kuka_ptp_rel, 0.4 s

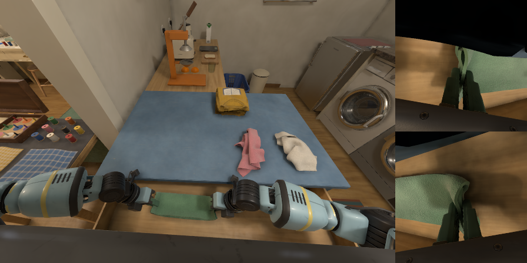R joints 62 38 -82 116 49 -60 75, 324 -53 705, 0 43 -90, -1 -90 -43, 8. L joints 78 60 -100 118 65 -41 61, 328 192 705, 1 -44 -90, 0 -90 44, 7. Torso joints 426. Base. Head 3 48. Camera 183 4 1333, 67 3 -74, 5 -100 0

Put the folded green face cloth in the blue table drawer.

R: PTP_REL {A1 0.34, A2 -0.75, A3 -0.35, A4 -0.08, A5 -0.74, A6 -1.94, A7 1.01}
R: GRIP(23.0)
L: PTP_REL {A1 1.36, A2 -0.66, A3 -1.56, A4 0.27, A5 -1.86, A6 -1.09, A7 2.36}
L: GRIP(9.8)
